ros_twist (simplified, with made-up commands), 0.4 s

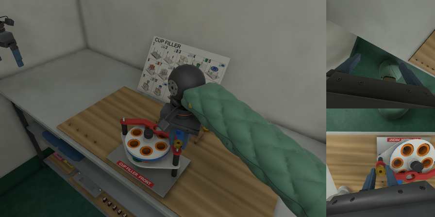R 586 -371 183, 0 1 -100, 5 100 1, 27. L 714 404 238, 0 0 -100, 0 -100 0, 110. Base. Camera 167 -450 647, 75 24 -62, 33 -94 4

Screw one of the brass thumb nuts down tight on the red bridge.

right_twist: {linear: {x: -0.001, y: 0.000, z: -0.020}, angular: {x: -0.01, y: 0.00, z: 0.00}}
right_gripper: {position: 0.019}
left_twist: {linear: {x: 0.000, y: 0.000, z: 0.000}, angular: {x: 0.00, y: 0.00, z: 0.00}}
left_gripper: {position: 0.110}
cmd_vel: {linear: {x: 0.000, y: 0.000}, angular: {z: 0.000}}
